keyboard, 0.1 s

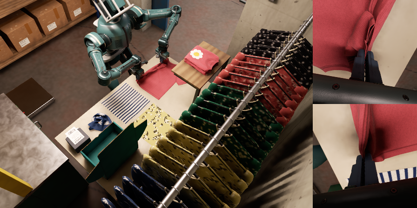R -110 1446 1172, 1 100 0, 75 -1 -66, 3. L 85 1436 1346, 0 100 0, -76 0 65, 4. Base. Camera 1501, 2 84 54, 100 -3 0

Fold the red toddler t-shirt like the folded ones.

R> d1 r3 j1 x3 L> a2 f4 w4 i1 x4
